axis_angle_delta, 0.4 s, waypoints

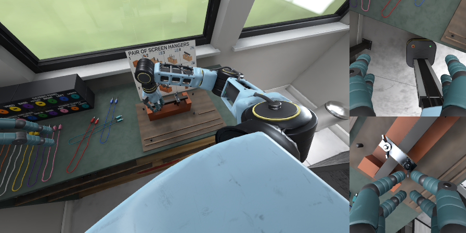R 459 -173 135, 1 -3 -100, -92 -40 1, 7, tips 18 -11 131, 19 12 131, -19 10 130, -19 -10 130. L 361 199 379, 0 0 -100, 0 -100 0, 112, tips 19 66 131, 19 -66 131, -19 -66 131, -19 66 131. Base. Head -36 58. Camera 109 -40 628, 42 -31 -85, -59 -81 0

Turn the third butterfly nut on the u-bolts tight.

right position: 0.3 -1.0 0.0; rotation: 0.98 0.12 -0.14 0.2; gripper: 1.3; thumb: 0.0 -0.4 0.0; index: 0.0 0.3 0.0; middle: 0.0 0.4 0.1; ring: 0.0 -0.4 0.0
left position: -0.1 0.0 0.0
base: 0.0 0.0 0.0
